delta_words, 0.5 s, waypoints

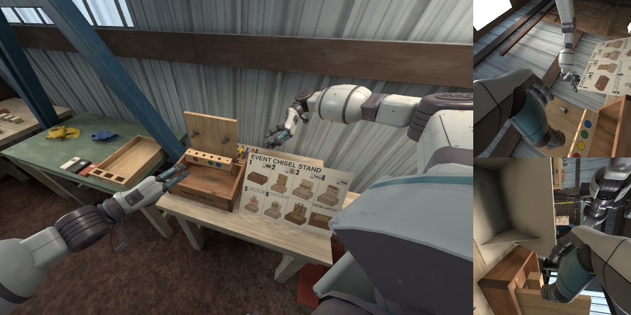R 155 462 607, -80 60 -2, -6 -12 -99, 57, tips 21 20 153, 30 97 154, 6 97 154. L -215 441 346, 31 48 82, -72 68 -12, 74, tips 21 -11 153, 30 -105 155, 6 -106 154. Base. Head -32 44. Camera 735, 0 69 72, 100 0 0

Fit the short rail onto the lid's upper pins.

R right 173 down 116 near 16 tipnear 1 cw 6 open 1t500500500i500500500m500500500 L right 4 down 5 away 6 tipaway 0t500500500i500499500m499500500 B500500500
